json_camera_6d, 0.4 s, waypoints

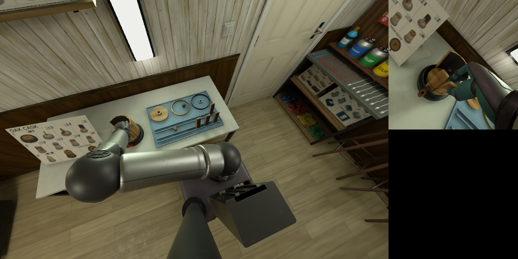R -426 24 803, -8 35 93, -58 -78 24, 7, tips 15 35 125, 24 56 126, 6 58 125, -10 43 56, -22 42 51. Base. Camera 918, 0 -43 -90
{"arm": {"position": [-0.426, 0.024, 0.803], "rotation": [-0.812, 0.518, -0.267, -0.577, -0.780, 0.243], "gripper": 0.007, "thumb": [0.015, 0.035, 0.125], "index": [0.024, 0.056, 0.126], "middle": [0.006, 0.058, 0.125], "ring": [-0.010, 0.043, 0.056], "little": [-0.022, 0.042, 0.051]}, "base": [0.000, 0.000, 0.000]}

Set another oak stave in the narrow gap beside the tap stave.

{"arm": {"position": [-0.438, 0.016, 0.820], "rotation": [-0.813, 0.520, -0.261, -0.581, -0.742, 0.333], "gripper": 0.000, "thumb": [0.017, 0.045, 0.122], "index": [0.023, 0.050, 0.124], "middle": [0.006, 0.054, 0.124], "ring": [-0.010, 0.042, 0.056], "little": [-0.021, 0.041, 0.051]}, "base": [0.000, 0.000, 0.000]}
